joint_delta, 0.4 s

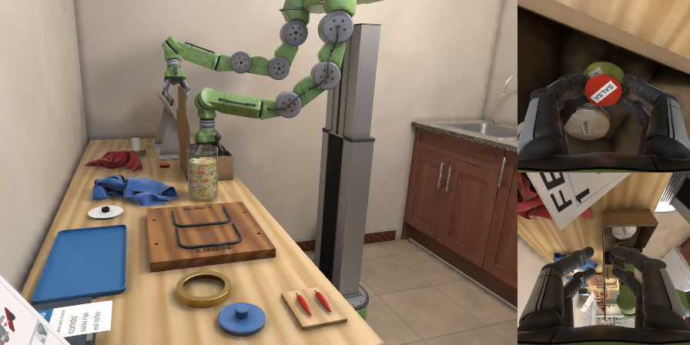R joints 11 24 62 22 86 -144 -125, 613 -186 273, 0 47 -88, -100 0 0, 26, tips 19 -21 147, 18 21 147, -18 20 147, -18 -21 147. L joints -17 8 30 60 138 121 -6, 527 57 49, 0 0 -100, 95 31 0, 52, tips 19 34 146, 18 -34 146, -18 -34 146, -18 34 146. Torso joints 843. Base. Camera 797 1566 460, -29 -92 -28, -95 30 2

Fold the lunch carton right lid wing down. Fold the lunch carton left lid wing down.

R500499501500501499501501t500500500i500500500m500500500r500500500 L501476571514438600437485t499495500i500506500m500506500r500495500 B500500500
